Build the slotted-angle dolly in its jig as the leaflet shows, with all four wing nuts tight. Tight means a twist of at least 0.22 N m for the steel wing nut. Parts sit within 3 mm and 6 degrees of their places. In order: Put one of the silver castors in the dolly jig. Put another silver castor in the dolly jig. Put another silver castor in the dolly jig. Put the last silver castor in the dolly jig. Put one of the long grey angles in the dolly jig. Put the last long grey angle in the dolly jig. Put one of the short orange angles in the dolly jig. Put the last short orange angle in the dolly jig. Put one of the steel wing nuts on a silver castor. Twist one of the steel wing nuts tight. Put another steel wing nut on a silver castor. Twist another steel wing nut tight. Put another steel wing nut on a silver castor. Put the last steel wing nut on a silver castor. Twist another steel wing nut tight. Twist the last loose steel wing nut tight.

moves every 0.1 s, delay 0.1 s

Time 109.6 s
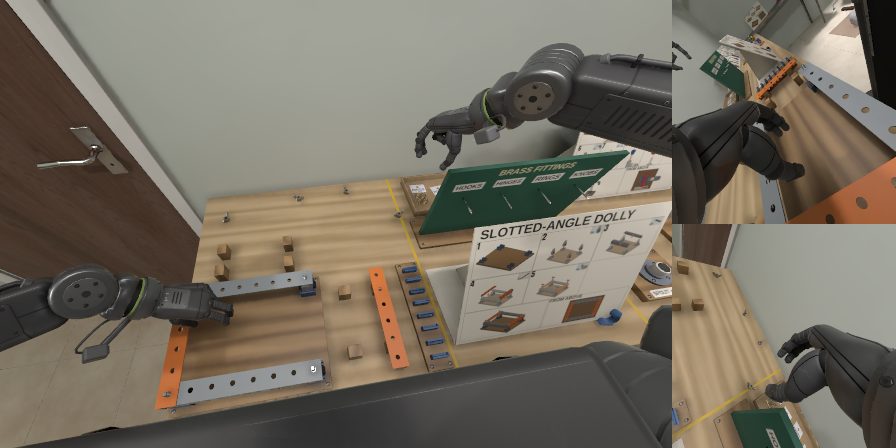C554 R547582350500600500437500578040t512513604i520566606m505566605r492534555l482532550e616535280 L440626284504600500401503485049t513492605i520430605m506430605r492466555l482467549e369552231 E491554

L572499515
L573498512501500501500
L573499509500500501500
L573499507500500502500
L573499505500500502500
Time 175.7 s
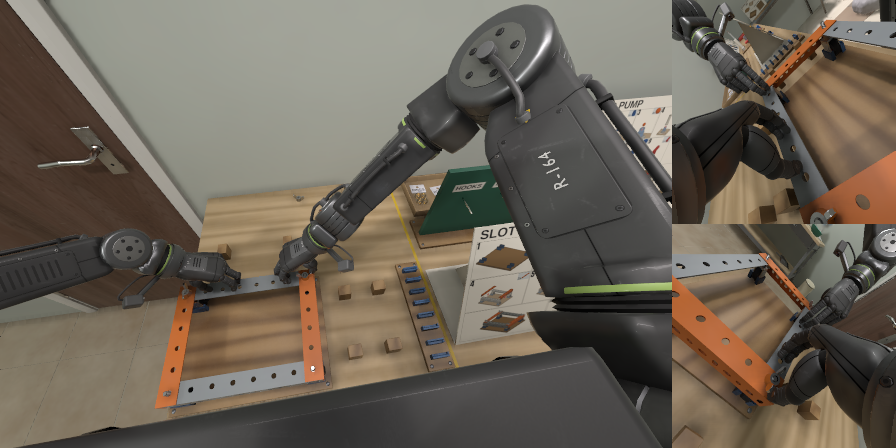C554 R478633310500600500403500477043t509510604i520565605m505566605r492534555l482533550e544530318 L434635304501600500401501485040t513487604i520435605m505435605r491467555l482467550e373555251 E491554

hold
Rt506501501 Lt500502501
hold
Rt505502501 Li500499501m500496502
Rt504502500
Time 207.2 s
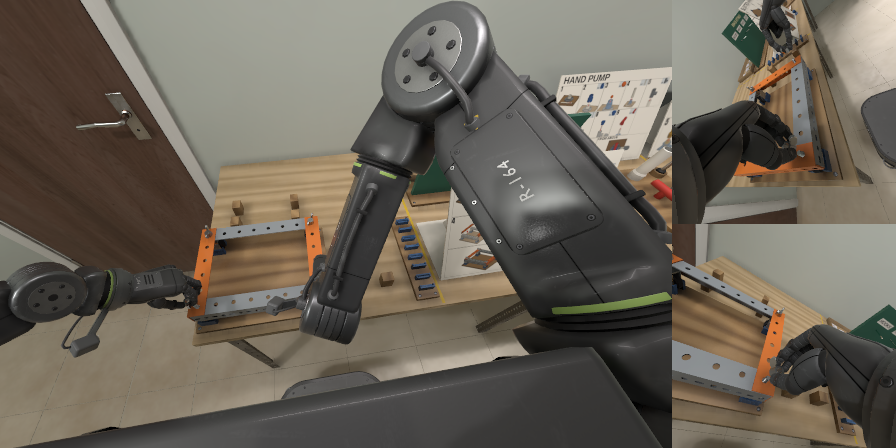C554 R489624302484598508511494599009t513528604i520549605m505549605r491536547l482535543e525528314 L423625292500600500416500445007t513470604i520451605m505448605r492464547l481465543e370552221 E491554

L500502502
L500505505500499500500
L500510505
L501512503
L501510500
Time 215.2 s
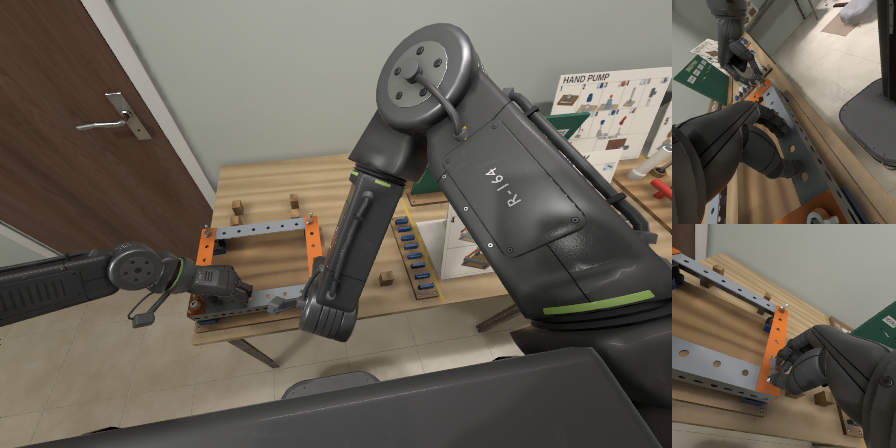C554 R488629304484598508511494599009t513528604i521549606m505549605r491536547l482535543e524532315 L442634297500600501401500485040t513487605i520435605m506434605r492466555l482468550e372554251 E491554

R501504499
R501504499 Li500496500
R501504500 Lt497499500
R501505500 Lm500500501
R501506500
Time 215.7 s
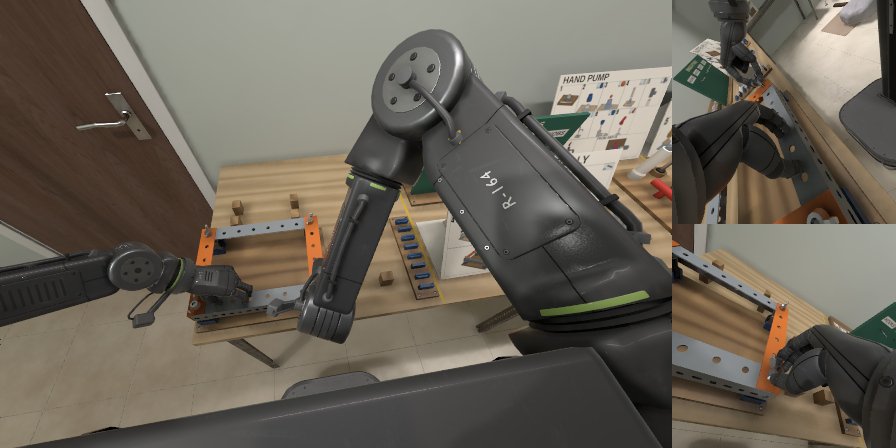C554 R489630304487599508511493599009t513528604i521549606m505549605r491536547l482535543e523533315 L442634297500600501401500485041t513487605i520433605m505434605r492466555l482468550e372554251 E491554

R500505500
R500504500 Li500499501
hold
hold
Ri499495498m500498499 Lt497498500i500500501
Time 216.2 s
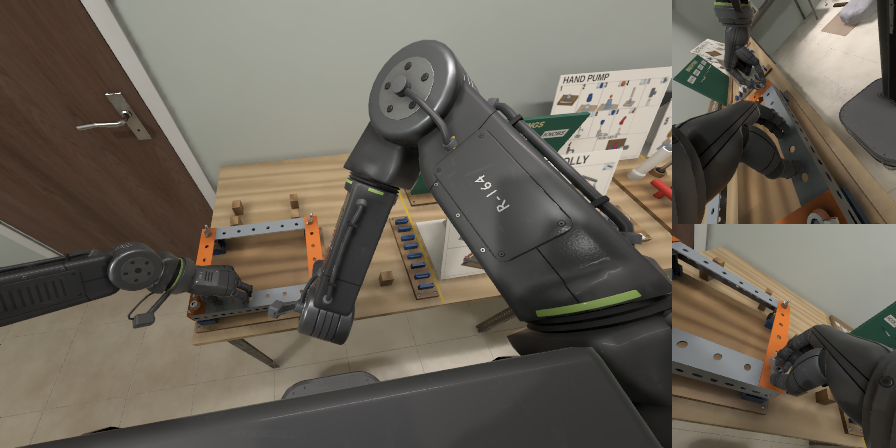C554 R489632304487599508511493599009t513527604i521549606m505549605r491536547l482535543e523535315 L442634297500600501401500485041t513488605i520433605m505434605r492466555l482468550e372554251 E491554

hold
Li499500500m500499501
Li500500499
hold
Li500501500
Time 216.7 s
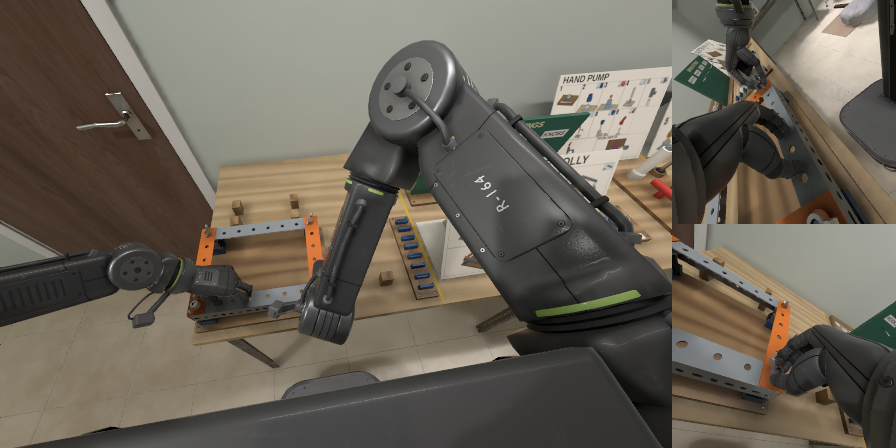C554 R489632304487599508511493599009t513527604i521548605m505549605r491536547l482535543e523535315 L442634297501600500401501485041t513488605i520433606m505434605r492466555l482468550e372554251 E491554

Lt497497500i500501500
hold
Li500501500
Rt501504499i499498499m500499500
Rt499500500i500499500m500499500 Li500502500
Rt500499500i500501500m500501500
Rt500498500i500502500m500502500
Rt500498500i500503500m500503500
Rt500497500i500503500m500504500
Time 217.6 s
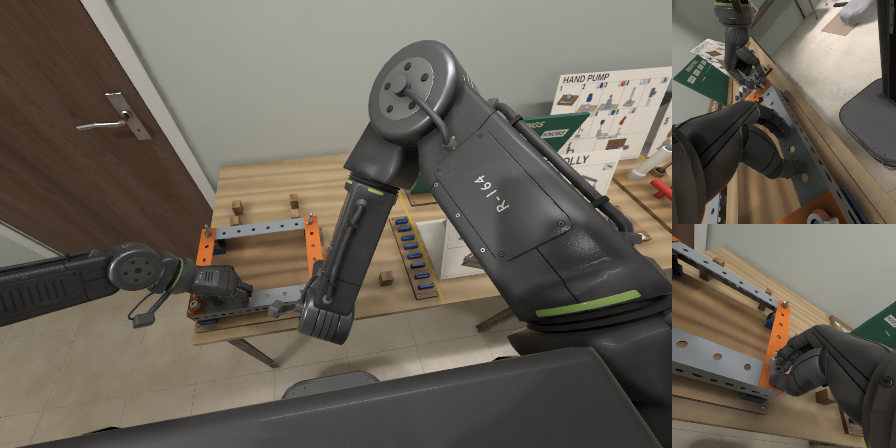C554 R489632304487599508511493599012t513525605i521550605m505550605r491536547l482535543e523535315 L442634297500600501401500485041t513488605i520433605m505434605r492466555l482468550e372554251 E491554

Rt500493500i500509500m500509500r500498502l500499502 Li500503500
Rt500495500r500498503l501498503 Lt497496499
Ri499506500r500498506l500498504
Rl500499502
Rl500500501
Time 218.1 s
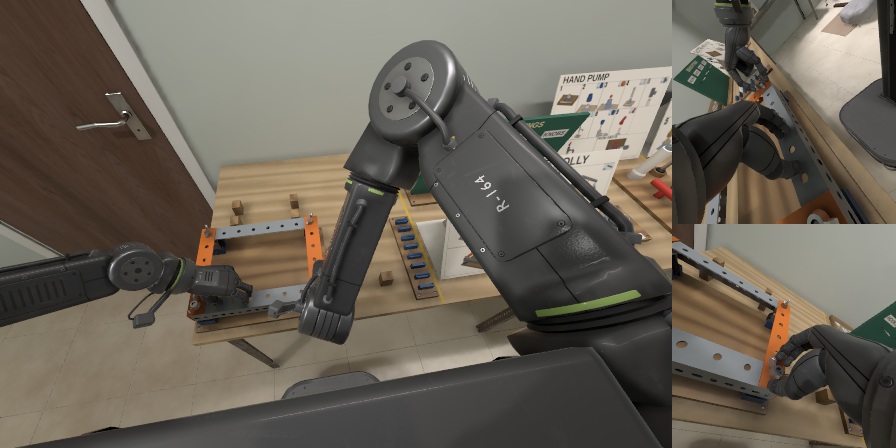C554 R489632304487599508511493599027t513519605i520559605m505559605r491534551l482533546e523535315 L442635297500600501401500485040t512487604i520434605m505435605r492466555l482468550e372554251 E491554

Rr500500502l501500501 Lt498497500
R501500500499500498500 Lm500498501
R500500500497500495500r500500502l500500501e502498501
R499500501496501493500l500500501e504500502
R499499501495501492500l500500501e507502503
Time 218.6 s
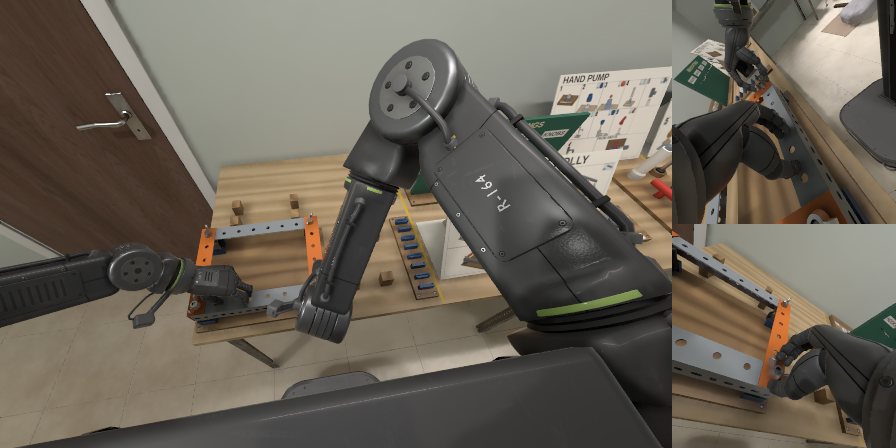C554 R489632304490599506510495599028t513519605i520559605m505559605r491534555l482533548e523535315 L442635297500600501401501485040t512486604i520434605m505435605r492466555l482468550e372555251 E491554

R498499503495500492500t500495500i500506500m500506500l500500501 Lt499498500
R497498507495500493500t500494500i500507500l500500501e509501503 Lt499498501
R494498510497498495500l500500501e510502504 Li499503500
R490498510498494498500e509505503 Lt500498501
R488499510500491500500l501500501e508505503
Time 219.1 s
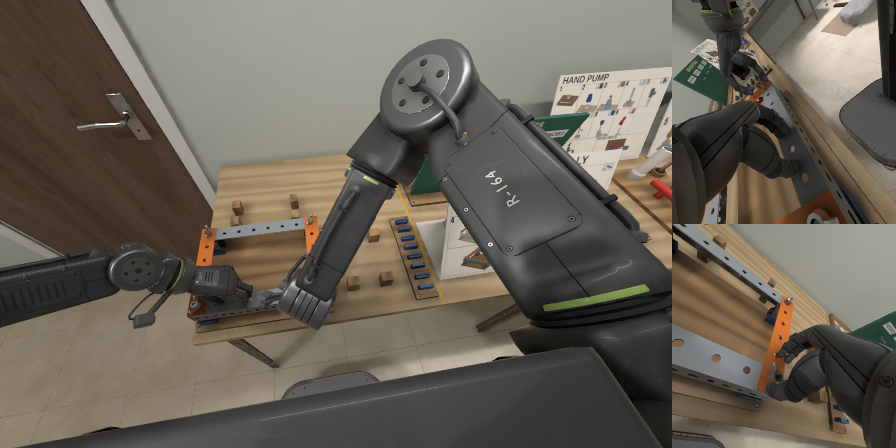C554 R487632306500600500510500600039t513514605i520566605m505565605r491534555l482533549e526536316 L442635297500600501401500485039t512486605i520435605m505434605r492466555l482468550e372554251 E491554

R488500511500489500500e510504504
R491500513500488500500e514503505 Lt500499500
R494500515500488500500e516502505
R499500515500488501500e520503505 Lt501500500i500501500
R503500514500489501500e522503505
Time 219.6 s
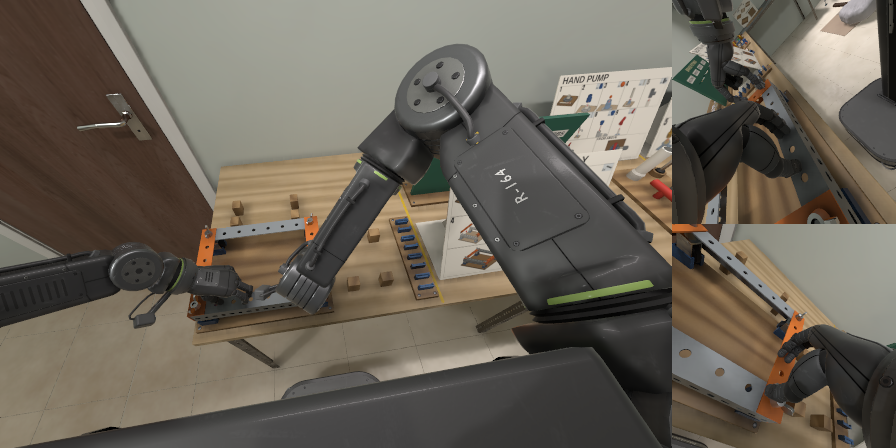C554 R483632311501600500493501600042t513511605i520566605m505565605r491534555l482533550e530537318 L442635297500600501401500485038t512486605i519435605m505434605r492466555l482468550e372554251 E491554

R508500512500488501500e525501505 Lt501500500
R511500509500488500500t499505500e527502505
R513500504500488500500e526502504 Lt501501500
R514500500500488500500t497506499e526505503
R513501495500488500500e524504503 Li501500500
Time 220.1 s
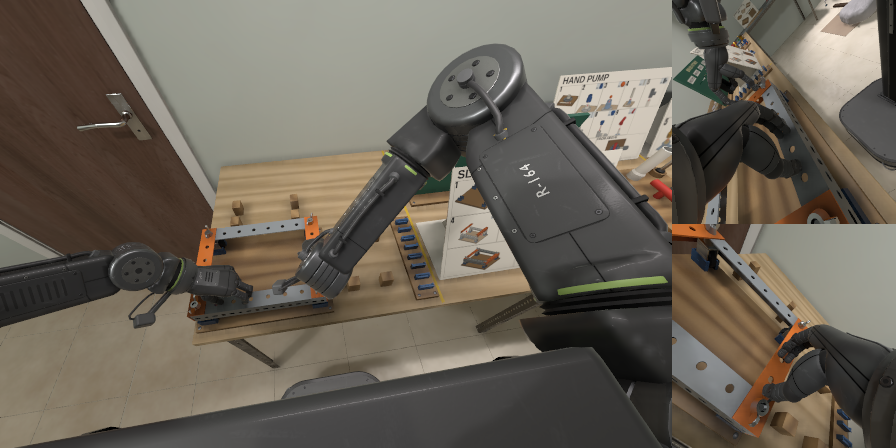C554 R486632315500600500476500597041t516513605i520566605m505565605r491534555l482533550e540538320 L442635297500600501401500485039t512486604i520435605m505434605r492466555l482468550e372554251 E491554

R512501490500488500500t495502499e520505502 Lt502501501i501500501
R509501486500489500500e516505502
R505501483500488500500t495498500e512509501 Li500499501
R500501482500488500500t496496500e509512501
R495501482500488501500t497494501e505511501
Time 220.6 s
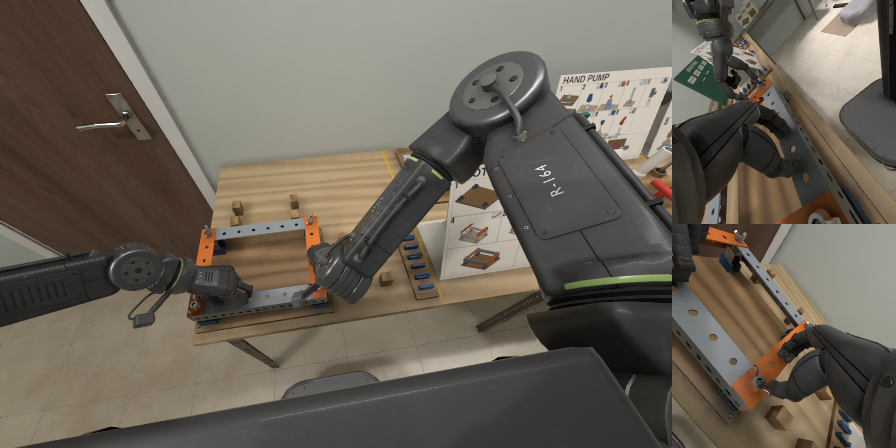C554 R490632311501600500460500592034t511519603i520566605m505565605r491534555l482533550e548540321 L442635296500600501401500485039t513486605i520436606m505434605r492466555l482468550e372554251 E491554

R491500484500488501500t499493501e504512501 L500508498t501502500i500498500
R487500487500488500500t501492501e502512501 Lm499498501
R484500491500488500500t502493501e502512501
R482500494500488500500t504495500e499512500 Li500497500
R482500499500489501500t505497500e500508500 Lt502501500i500496500m500497501
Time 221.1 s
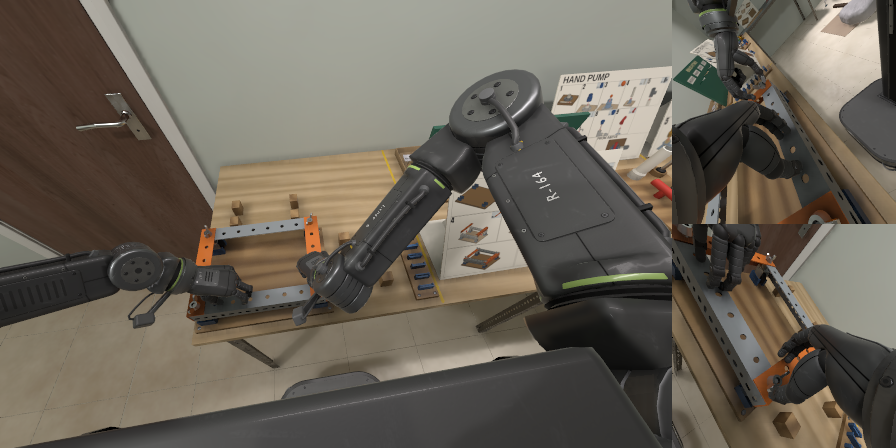C554 R485632305501600500444500583042t507511604i520566605m505565605r491534555l482533550e549545321 L442635296500600501401500485039t512487604i520436605m505435605r492466555l482468550e372554251 E491554

R483500503499489501500t507500500e502505500
R486500508499490501500t507503501e505502500
R490499512500492500500t507505501 Li500495500m500496501
R495500514500494500500t505507500 Lt502501501
R500500515t503508500 Li500495501
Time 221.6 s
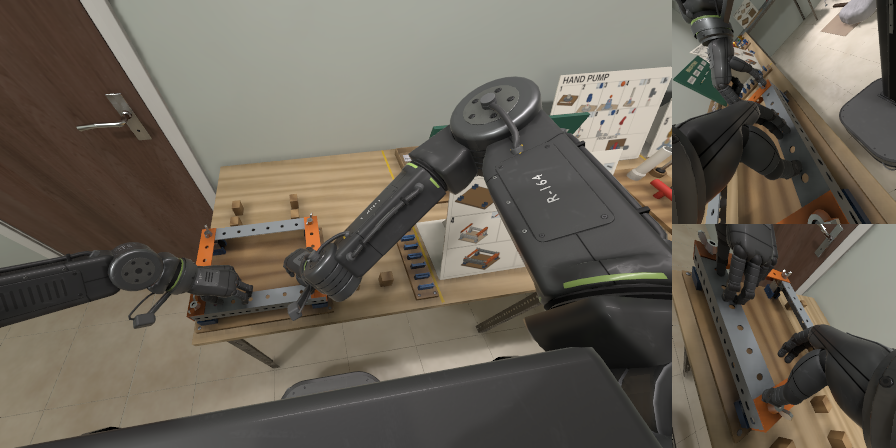C554 R479632308500600500432501574047t514506605i520566605m505565605r491534555l482533550e550547321 L442635297500600501401500485039t512487604i520435605m505435605r492466555l482468550e372554251 E491554

R505500515t501509500
R510500513t499509500 Lt503502501
R513500509t497508499
R515501505t495506499 Li500498500
R516501501t494504499e519506498
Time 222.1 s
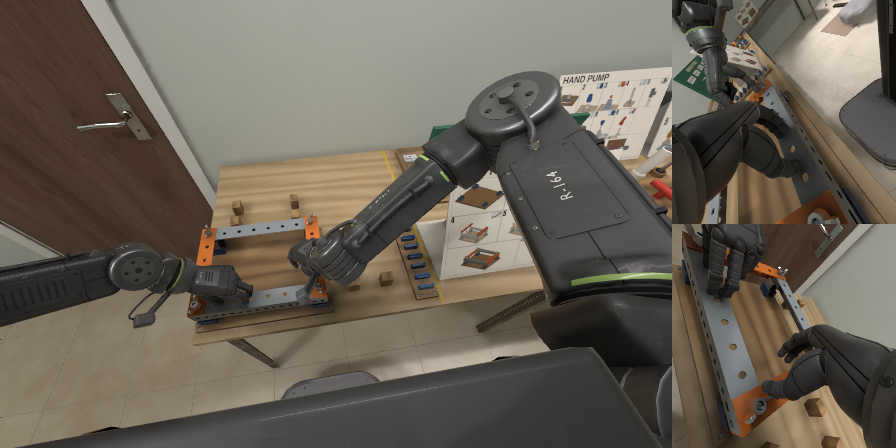C554 R482632313500600500431500572037t518516604i520566605m505565605r491534555l482533550e555545321 L442635297500600501401500485040t512486605i520433605m505434605r492466555l482468550e372554251 E491554

R516501497t493501500e521509498 Li500499500m501498501
R515501492t493498500e519510498 Lt503503500
R512500488t494496500
R508501486t495494500 Lt503504500m500498501
R503501484t497492500 Lt503503501i500500501
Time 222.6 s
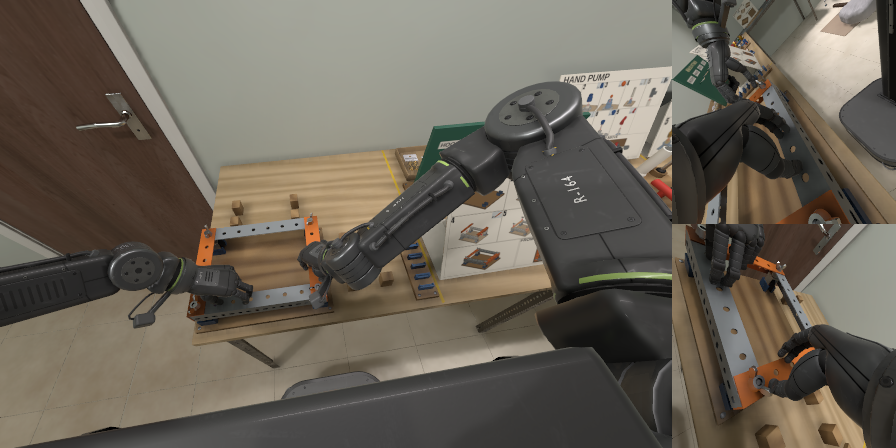C554 R487632311500600500431500573033t511520604i520566605m505565605r491534555l482533550e562548320 L442635296500600501401500485040t513487604i520434605m506434605r492466555l482468550e372554251 E491554

R498501484t498491501
R494500484t500491501
R490500488t502492501 Li500499500
R487500491t504494500 Lm500498501
R485500496t506496500
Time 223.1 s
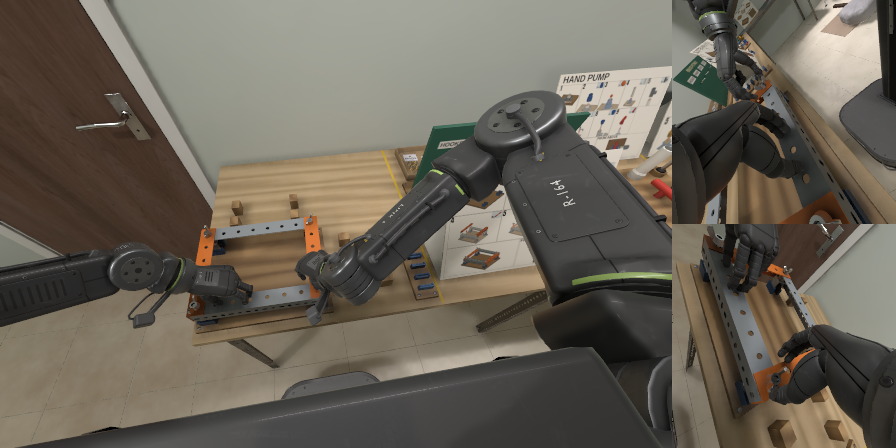C554 R485632305500600500431501572042t507511604i520566605m505565605r491534555l482533550e560550320 L442635296500600501401500485041t513487605i520435606m505434605r492466555l482468550e372554251 E491554

R483500500t507499500e482501501
R484500505t507501501e486499501
R487500509t507504501e491496501
R491500512t506506500e495497500
R495500515t504508500e500496500
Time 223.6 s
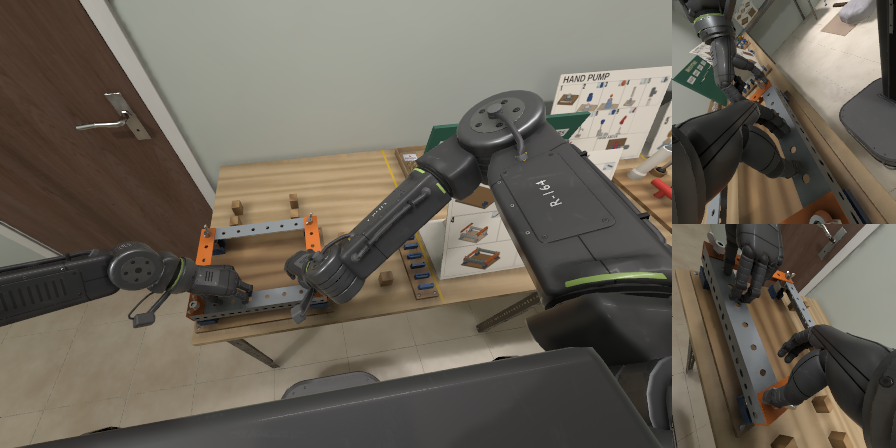C554 R480632306500600499431501572047t513506605i520566605m505565605r491534555l482533550e554551321 L442635297500600501401500485041t513487605i520434605m505434605r492466555l482468550e372555251 E491554

R499500515t503509500e504496500 Lt502502500
R504499516t500509500e510494500
R508500513t499509500e512497499 Lm500499501
R512500510t497508499e514497499
R515500506t495506499e515497499
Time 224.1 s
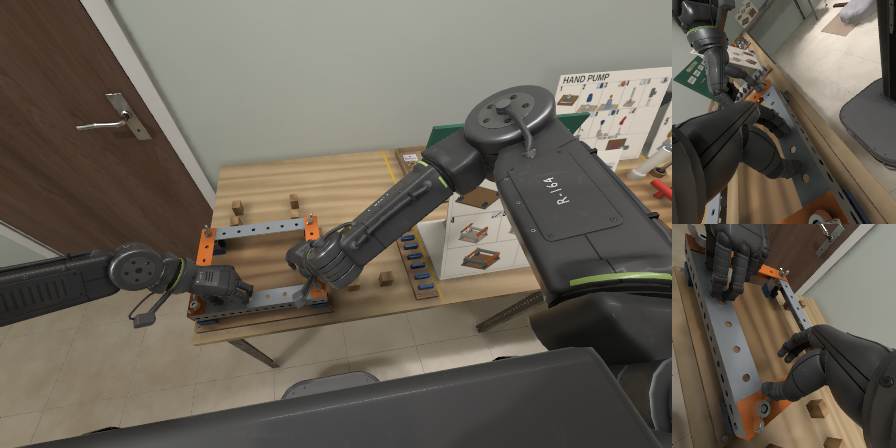C554 R480632312500600499431501573039t518514605i520566605m505565605r491534555l482533550e556549321 L442635297500600501401500485041t513487604i520434605m505433605r492466555l482468550e372554251 E491554

R516500502t494503499e515498498
R516500497t493501500e514499498
R514501492t494498500e512500499 Lm500500501
R512501489t494496500
R508501486t495494500
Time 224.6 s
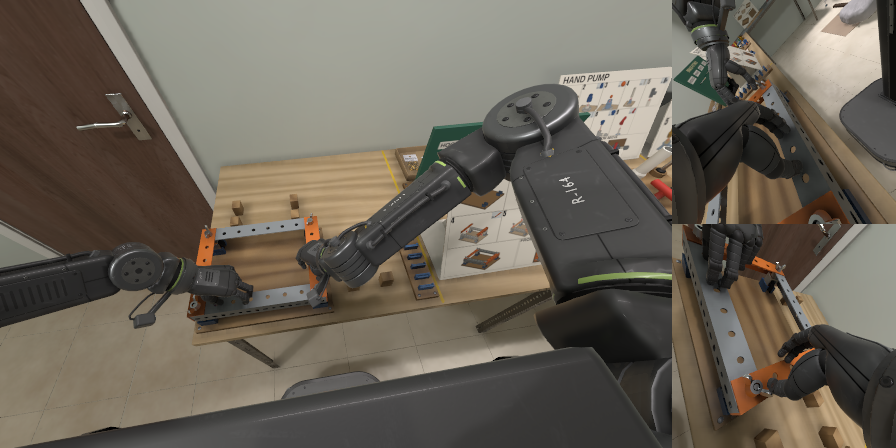C554 R486632312500600500431500573033t513520604i520566605m505565605r491534555l482533550e561548320 L442635297500600501401500485041t513487604i520434605m505434605r492466555l482468550e372554251 E491554

R504501484t496492501 Li499499500
R499500484t498491501
R494500485t501491501 Lm500500501
R489500489 Lt502501500i500499500
R487501492t504495500
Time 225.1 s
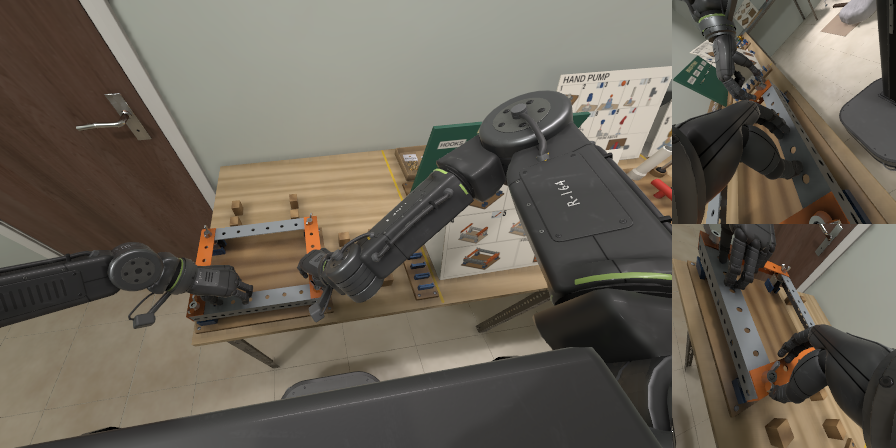C554 R486632306500600500431500572040t507513604i520566605m505565605r491534555l482533550e561550320 L442635296500600501401500485041t513488604i519434605m505434605r492466555l482468550e372554251 E491554

R488500497t505496500
R490500498t507498500
Rt507500501 Lt502500501
Rt508503501
Rt507505500 Lt502499501
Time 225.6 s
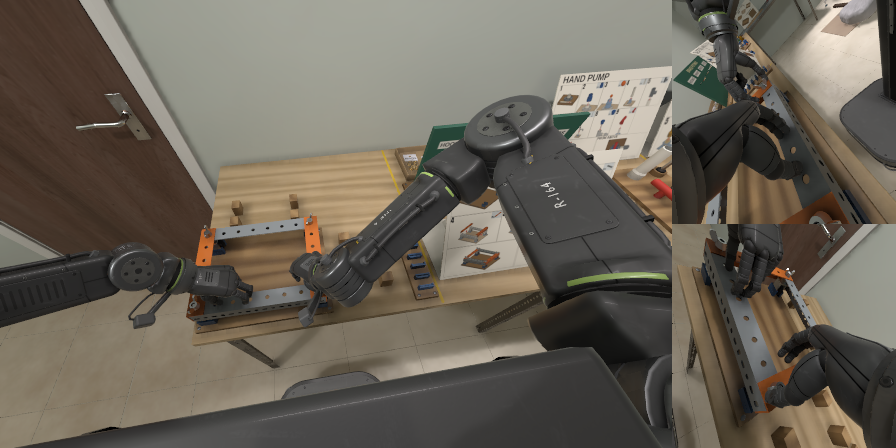C554 R483633305500600499431501572046t511507604i520566605m505565605r491534555l482533550e557552320 L442635296500600501401500485041t513488604i520434605m505434605r492466555l482468550e372554251 E491554

Rt506506500
Rt504506500
Rt503506500
hold
Rt502506500 Li501499501
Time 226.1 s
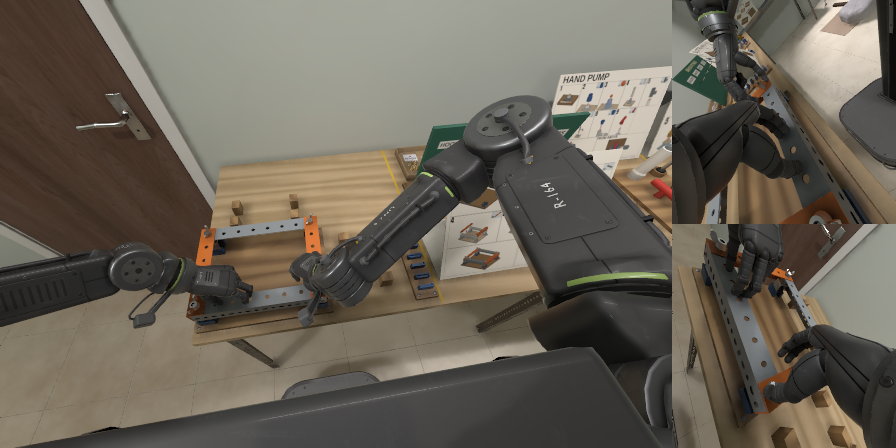C554 R483633305500600499431501572042t514511605i520566605m505565605r491534555l482533550e557552321 L442635297500600501401500485041t513488605i520434605m505434605r492466555l482468550e372554251 E491554

hold
R498500500t501506499 Lt502499500
R495500500 Li501499500
R492500502t500505499e492497501
R490499505
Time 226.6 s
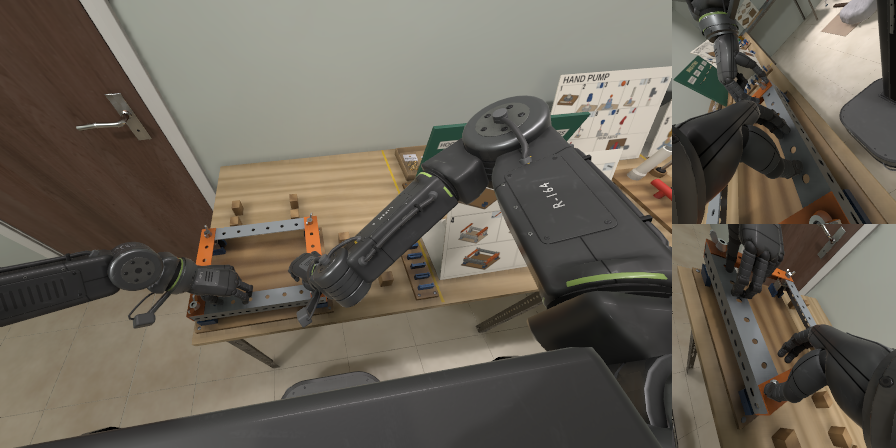C554 R482633305500600499431501572040t514513604i520566605m505565605r491534555l482533550e556552321 L442635297500600501401500485041t513488605i520434606m505434605r492466555l482468550e372554251 E491554

R490499509t500504500
R492500511
R496500513
R500500514t499504500 Lt502499500
R504500514
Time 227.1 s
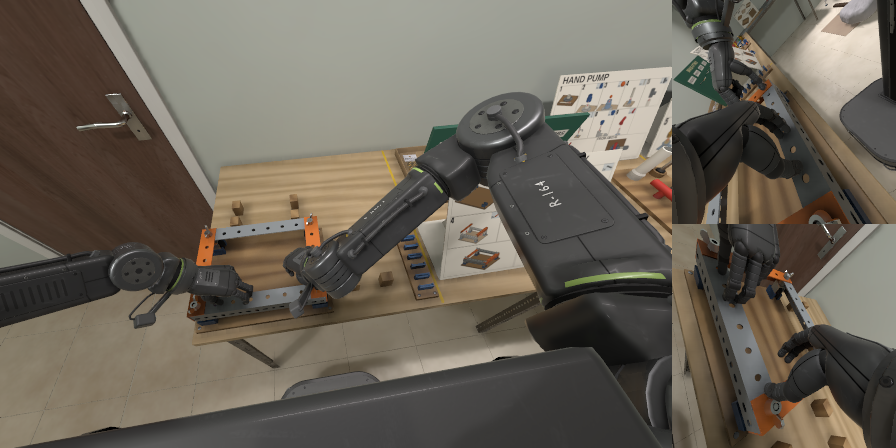C554 R479633309500600499431501572039t515514605i520566605m505565605r491534555l482533550e554551321 L442635297500600501401500485041t513487604i520434605m505434605r492466555l482468550e372554251 E491554

R507500512t497503500 Lm500501500
R510500510 Li500501500
R513500507
R514500503t496500499e513495499 Lt502499500i500501500
R515501498t495499499e512496499
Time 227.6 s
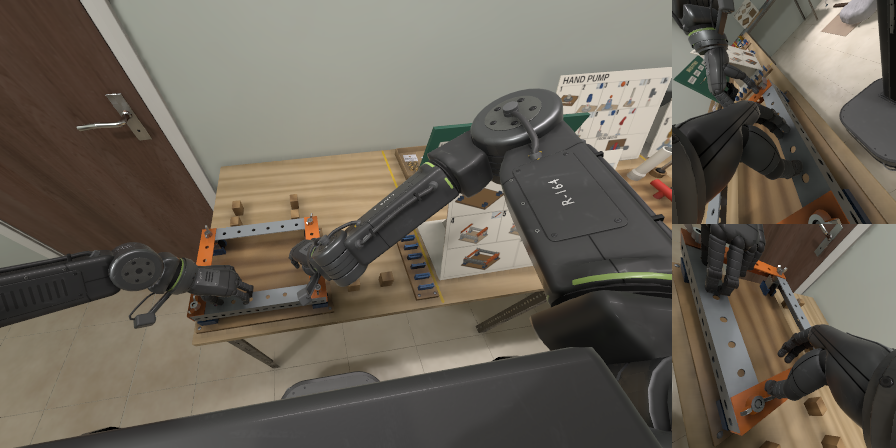C554 R482633313500600500431500573036t515517605i520566605m505565605r491534555l482533550e558550321 L442635297500600501401500485041t513487604i520434605m505434605r492466555l482468550e372555251 E491554

R514501494t495497499
R512500492t495496500
R510500489t496494500 Lt502498501
R506500487t497493501 Lm500502501
R502501485t499493501 Li499502500
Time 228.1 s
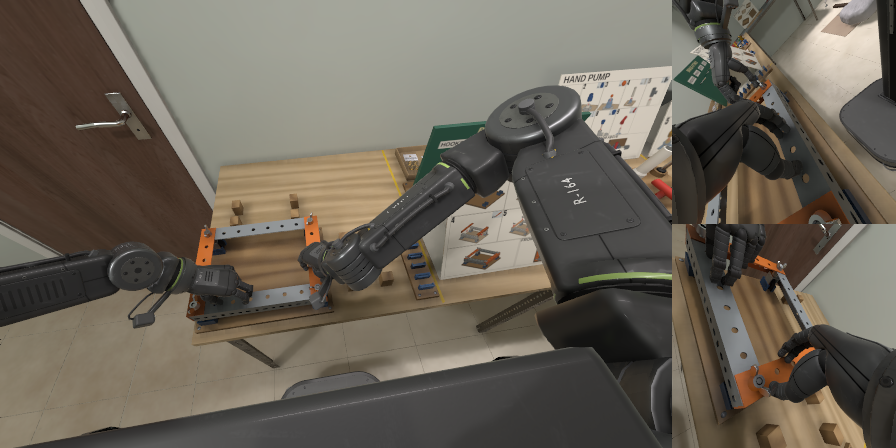C554 R487632310500600500431500573036t510517604i520566605m505565605r491534555l482533550e562549320 L442634296500600501401500485041t513487604i520434605m505434605r492466555l482468550e372554251 E491554

R498501485t501493501
R494501486t503494500
R491500488t504495500
R488500491t505497500
R486500495
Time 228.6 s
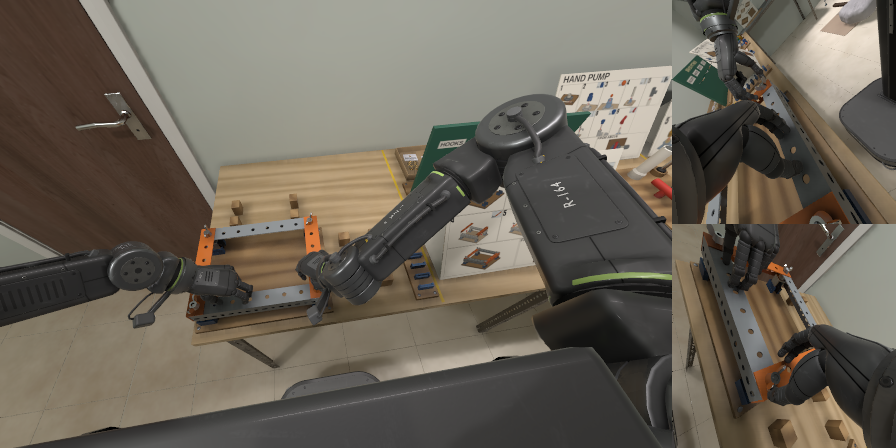C554 R486633305500600499431501572043t509510604i520566605m505565605r491534555l482533550e560551320 L442634296500600501401500485041t513488605i520435605m505434605r492466555l482468550e372554251 E491554

R485500498t506500501e483501501 Lt502497500
R485500502t506501501
R487499506t506503501
R489500510t505505500
R493500512t504507500 Li500500501
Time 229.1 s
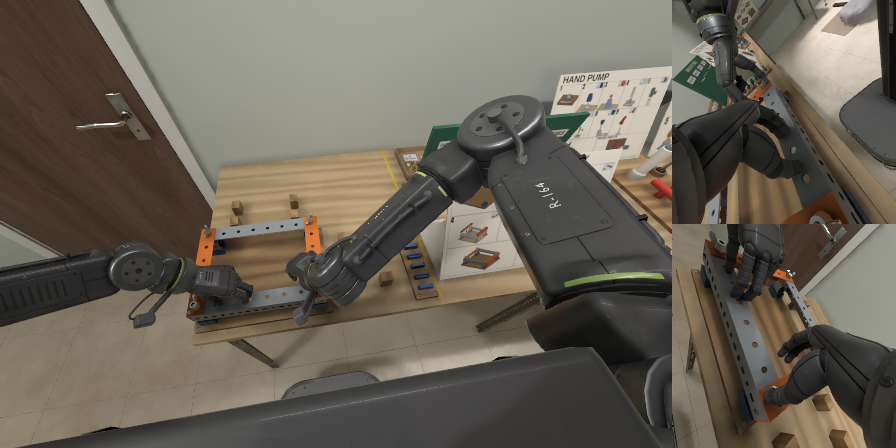C554 R480633306500600499431501572046t513507605i520566605m505565605r491534555l482533550e555552321 L442635297500600501401500485040t513488605i519435605m505434605r492466555l482468550e372554251 E491554

R496500513t503508500
R500500512t501509500 Li501500500
R502500510t500509499 Lt502496500
R504500508t498508499
R505500507t497507499
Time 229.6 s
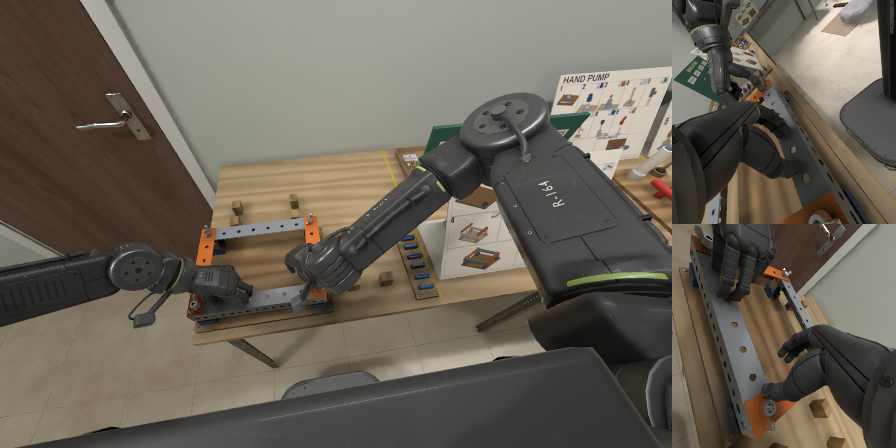C554 R479633310500600499431501572041t517512605i520566605m505565605r491534555l482533550e555551321 L442635297500600501401500485040t513487605i520435605m505434605r492466555l482468550e372554251 E491554

R505499506t495506499
R505499505t494505499 Lm500502500
R504500504t492504499
R505500503t491504499
Rt490503499
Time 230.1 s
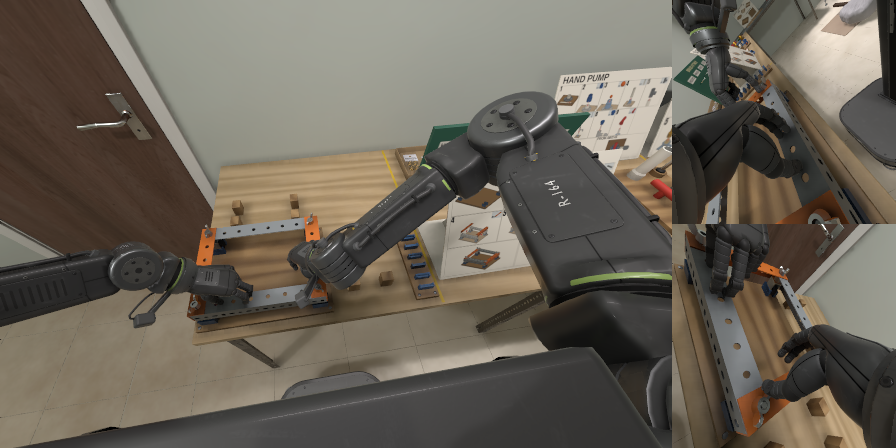C554 R481633312500600499431500573038t519515604i520566605m505565605r491534555l482533550e558551321 L442635297500600501401500485040t513486604i520434605m505434605r492466555l482468550e372554251 E491554

R504500503t488502500 Li500501500
Rt487501500 Lt502498500
Rt487501499
Rt486501499 Li499502500
Rt485501499 Lt502499500m500503500
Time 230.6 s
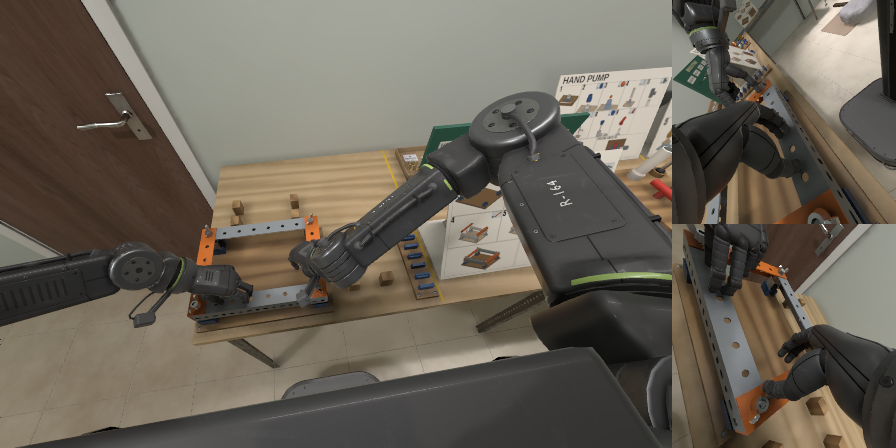C554 R481633312500600499431501573038t517515604i520566605m505565605r491534555l482533550e558551321 L442635297500600501401500485040t513486604i520433605m505434605r492466555l482468550e373554251 E491554

Rt485500499
Rt484500498
Rt484500498
Rt483500498 Lt503500500m500501500
R503500502t483499498 L500506499i500503500
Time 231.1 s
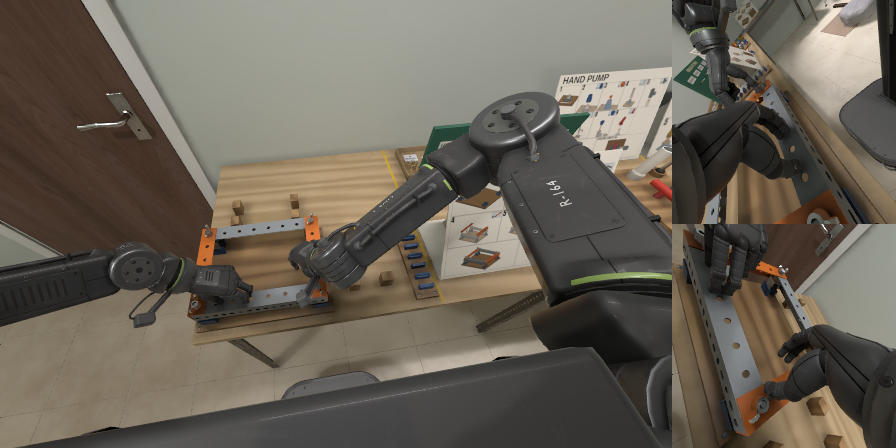C554 R481633312500600499432501573038t516515604i520566605m505565605r491534555l482533550e558551321 L442635297500600501401500485039t512486604i520433605m505436605r492466555l482468550e373554251 E491554

R501500500t483499498e497498500 L500497499m500500501
R499499497t482499498e495496501 L499486499t503500501
R499490497e497490501 L496477499500497500500m500499501
R500479497501498500500 L493473500500493500500t499501500i500499500
R500474496501494500500t488499497 L492478500500487500500t498501500m500499499
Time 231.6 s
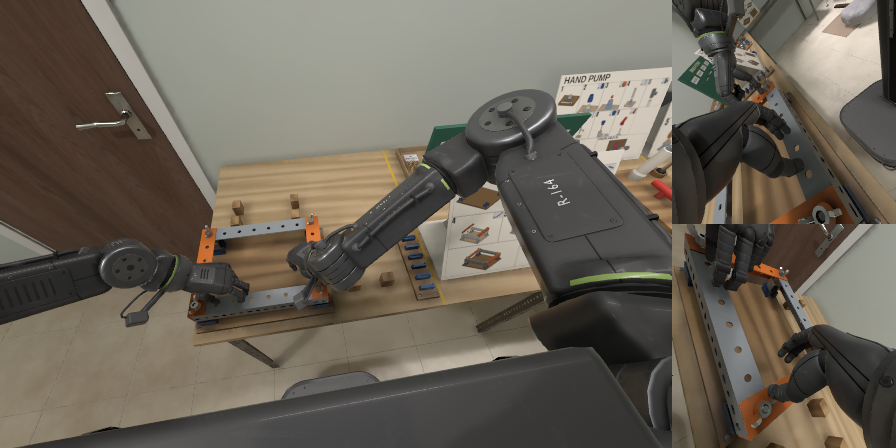C554 R481632311500600499432501573038t509515604i520566605m505565605r491534555l482533550e558550320 L441630296500600500401500483038t515486605i520436605m505435606r492466555l482468550e373553248 E491554

R498478494500489500500t490496498 L493486500500482500500
R495488492500484500500t509498501e499483499 L492492500500478500500
R493494492500480500500t513499502e497484499 L490495500500477500500
R493499491500477500500t512500502 L489496501500477500500
R493500490500476500500t507501501 L490496501500477500500
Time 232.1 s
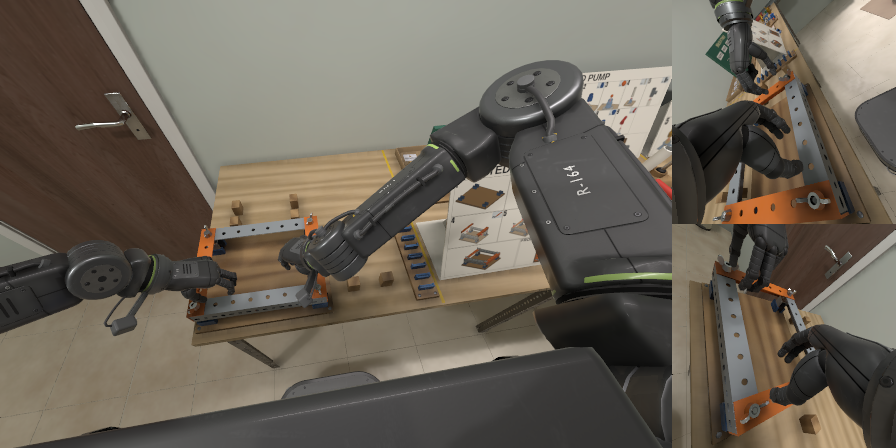C554 R478625308500600500419500558041t508512604i520566605m505565605r491534555l482533550e557542320 L437625296500600500410500457040t513487605i520435605m505435605r492466555l482468550e370552238 E491554

R493501490500476500500 L490498501500477501500
R492501490500476500500 L490498501500478500500
R492501490500476501500 L492499501500484500500
R492501490500476501500 L496499500
R492501490499476500500
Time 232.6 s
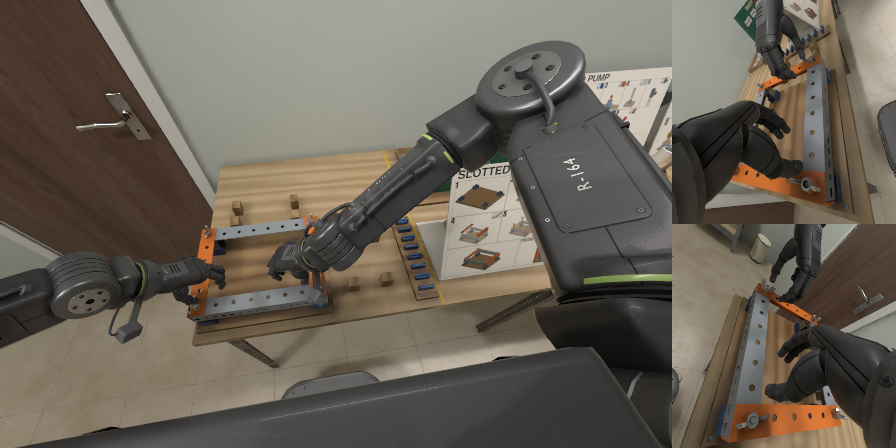C554 R475626305500600501403500526040t513513605i520566605m505565605r491534555l482533550e555538320 L432624297500600500427500432040t513487605i520435605m505435605r492466555l482468550e369552231 E491554

R493501491499477500500e484488498
R494502492500477500500e484490498
R495503493500478500500e484492498
R495509494500483500500
R495515494500489500500
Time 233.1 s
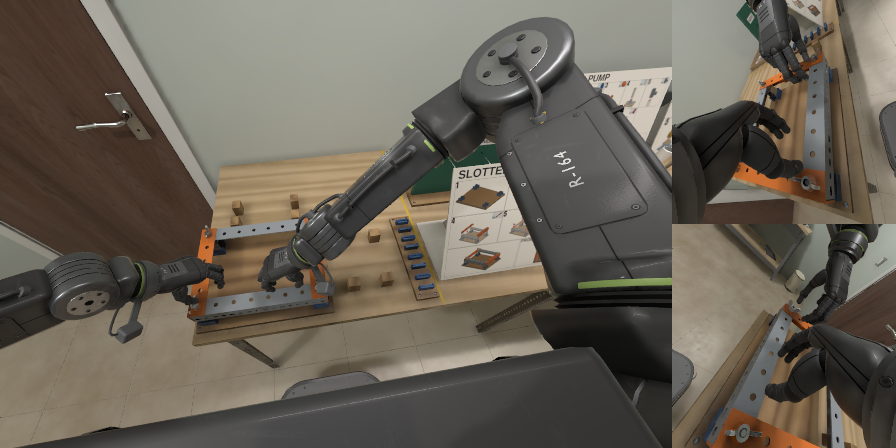C554 R471627301500600500400500492040t513513605i520566605m505565605r491534555l482533550e548533319 L432624297500600500427500431040t513487605i520435605m505435605r492466555l482468550e369552231 E491554

R497520495
R499520497
R501516498
R501512499500500501500
R501509499
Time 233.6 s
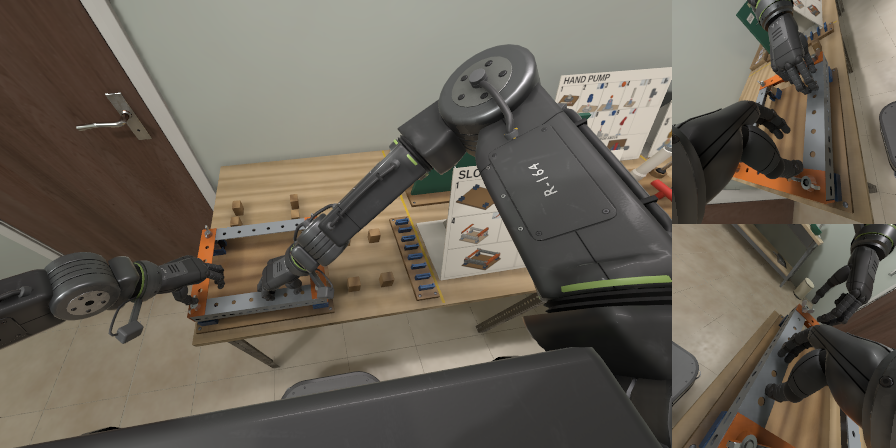C554 R470634300500600500401500485040t513513605i520566605m505565605r491534555l482533550e545538320 L432624297500600500427500431040t513487605i520435605m505435605r492466555l482468550e369552231 E491554

R501508499
R501508499
hold
Rt500501500
Rm500501501
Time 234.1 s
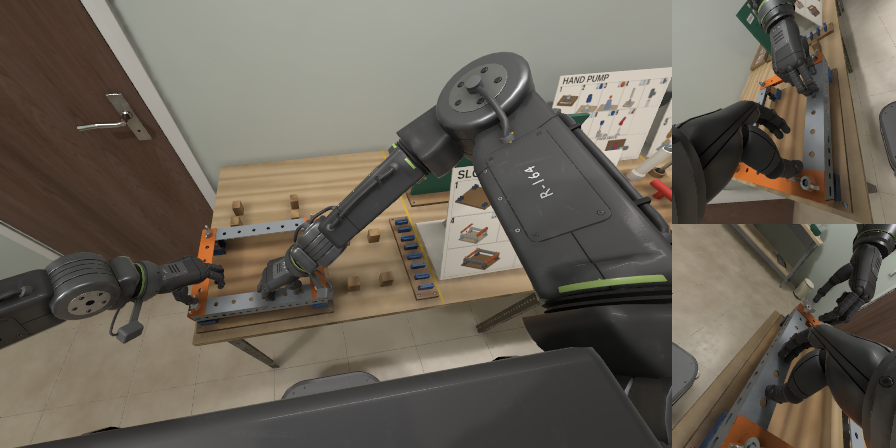C554 R470635300500600500401500485040t512512604i519565605m505565605r491534555l482533550e544540320 L432625298500600500427500431040t513487605i520435605m505435605r492466555l482468550e369552231 E491554

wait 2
Ri501501501m500502501
Rt501502501
hold
Rt501503500i501502500
Rm500502501
hold
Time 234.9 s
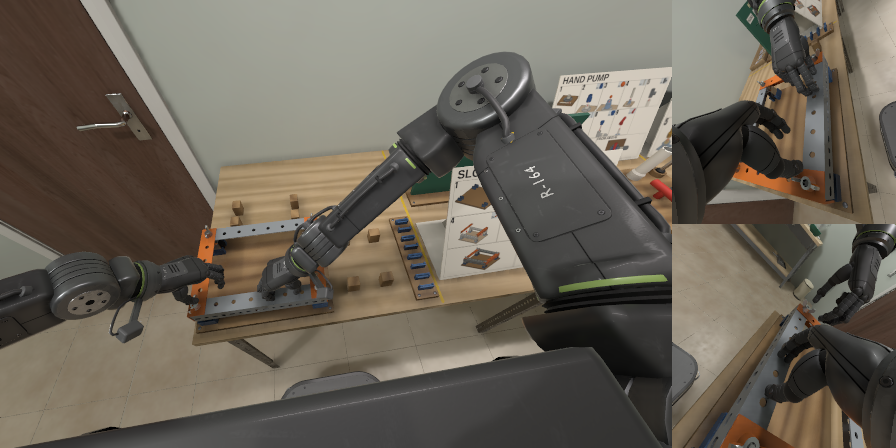C554 R469635300500600500401500485040t513512605i520565605m505565605r491534555l482533550e544540320 L432624298500600500427500431040t513487605i520435605m505435605r492466555l482468550e369552231 E491554

L501502499
Rm500503501 L501508499500499501500
Ri501502501 L501514499
Rt500503501 L500518500
L501517499
L501513497
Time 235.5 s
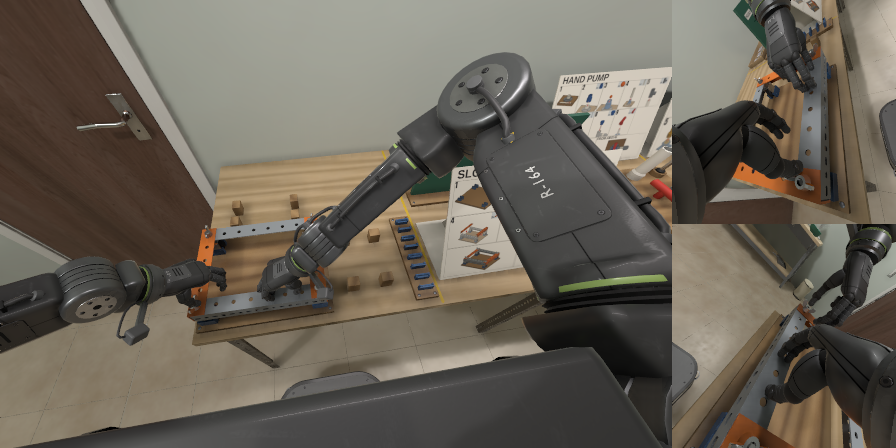C554 R469635301499600500401499485041t513512604i520565605m505566605r491534555l482533550e544540321 L432628297499600500428499431040t513487605i520435605m505435605r492466555l482468550e369553233 E491554

Rt500503500 L500508494
L498503492
Ri501502500m499502501 L495501490
L490500491
L487500494
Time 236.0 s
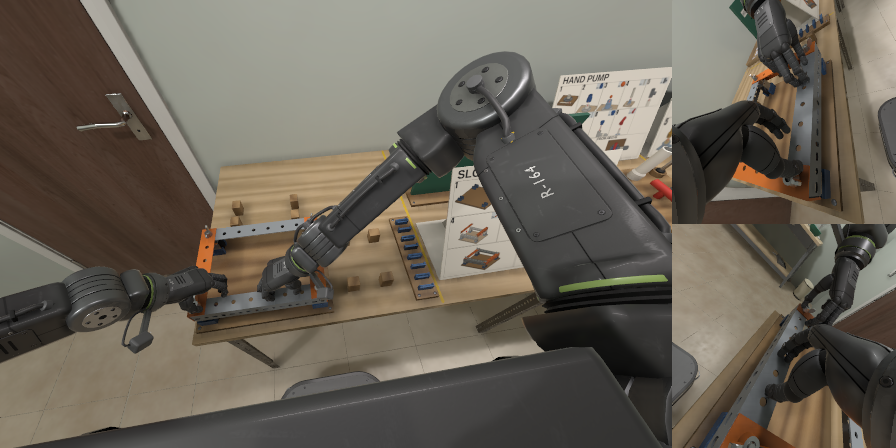C554 R469635300500600500401500485040t513513605i520566606m505566605r491534555l482533550e544540320 L431632295499600500428500431040t513487605i520435605m505435605r492466555l482468550e369554232 E491554

Rm500502501 L485500499
L485500503
Rt501503500i500501500 L486500507t498502500
L489500511t497503500
L493500514
